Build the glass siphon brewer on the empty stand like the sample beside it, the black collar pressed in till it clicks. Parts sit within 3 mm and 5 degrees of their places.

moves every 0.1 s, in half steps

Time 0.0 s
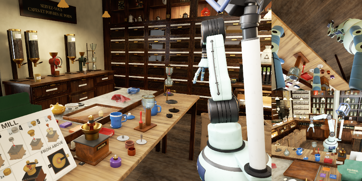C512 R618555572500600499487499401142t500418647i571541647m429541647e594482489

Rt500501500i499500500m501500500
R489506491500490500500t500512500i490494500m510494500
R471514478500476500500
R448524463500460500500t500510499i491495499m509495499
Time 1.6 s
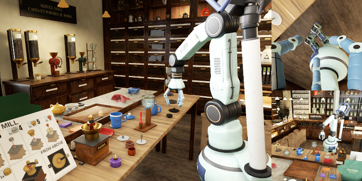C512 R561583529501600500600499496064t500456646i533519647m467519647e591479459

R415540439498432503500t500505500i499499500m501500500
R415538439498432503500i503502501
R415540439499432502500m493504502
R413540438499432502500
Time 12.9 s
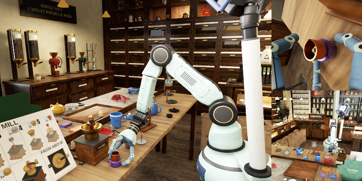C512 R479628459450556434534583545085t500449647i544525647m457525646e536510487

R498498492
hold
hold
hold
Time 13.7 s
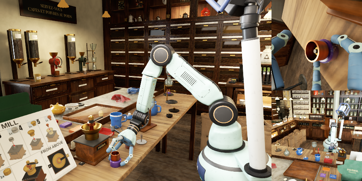C512 R479627458450556434534583545087t500430645i537521649m464521649e536510486

Rt500478493i493496502m507496502
Rt500484495i492496502m508496502
Rt500489496i492497501m509496501
Rt500491497i490496501m510496500
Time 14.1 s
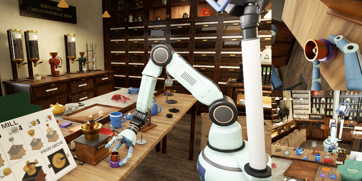C512 R479627458450556434534583545096t500408638i534518652m467517652e536510486

Rt500492497i488496500m513496499
Rt500493497i488497499m512497499
Rt500493496
Rt500493496
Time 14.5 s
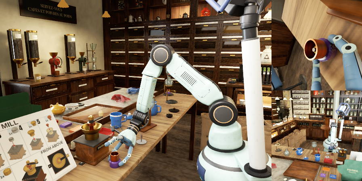C512 R479627458450556434534583545102t500398634i534517653m467517653e536510486

R502496501
R508480507500502500500
R515460518501504498500
R536454542502508497500
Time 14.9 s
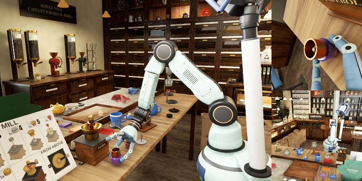C512 R481622461449557436536582545104t500395632i534517653m467517653e539506486

R559460565504514493500
R570468578504518493500
R574476580504518493500
R574484580505518491500
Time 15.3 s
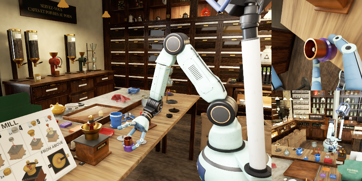C512 R496616477444562445545579542104t500395632i534517653m467517653e552497490

R574486583505518491500
R574488583504518493500
R576488584506520494500
R577488587505520496500
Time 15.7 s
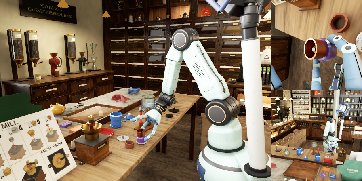C512 R512613496439566455554575537104t500395632i534517653m467517653e564492494

R574488583503518495500
R574490583503520495500
R573488585505520496500
R573488585504520498500
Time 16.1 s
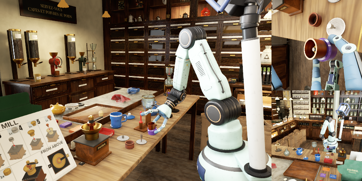C512 R528611514435568466561573530104t500395632i534517653m467517653e573489498

R573488582504520498500
R566490573503518499500
R556492563501516498500
R540494547501510498500
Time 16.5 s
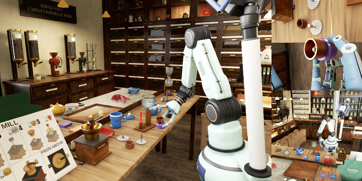C512 R541609529432569475565573523104t500395632i534517653m467517653e580489502

R526496531501506498500
R513498517
hold
hold
hold
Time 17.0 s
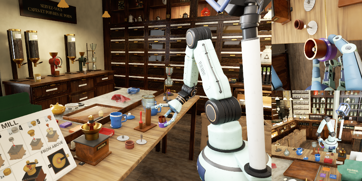C512 R544608532432569477566572522104t500395632i534517653m467517653e582489504

hold
B499498501
B498496502
R502500501500502500500 B497493502
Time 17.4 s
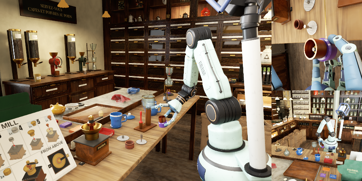C512 R544608533432569477566572522104t500395632i534517653m467517653e583489504

B496491503
B495489504
B495487505
B494485505
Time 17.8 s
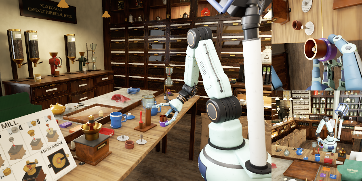C512 R546608537432569476566572523104t500395632i534517653m467517653e585489508

B493483506
B492480507
B491478508
B490477508
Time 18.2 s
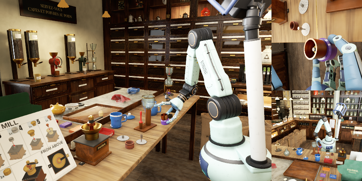C512 R549608544433569475565572524104t500395632i534517653m467517653e588489516

B489476509
B489473510
B488471511
B488470511
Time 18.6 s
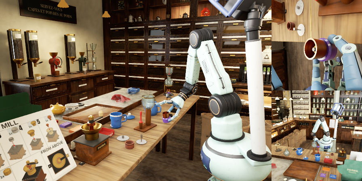C512 R553608554433569473564572526104t500395632i534517653m467517653e593489527

B487469511
B486468511
B486466512
B485465513
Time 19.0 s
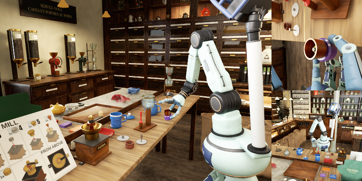C512 R558608566434569470563572528104t500395632i534517653m467517653e598489540

B485463514
B484462514
B484462513
B484461514
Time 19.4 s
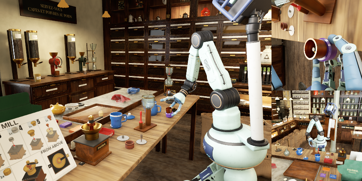C512 R562608578435569468562572531104t500395632i534517653m467517653e604489555

B484460514
B483460515
B483459515
B483459515
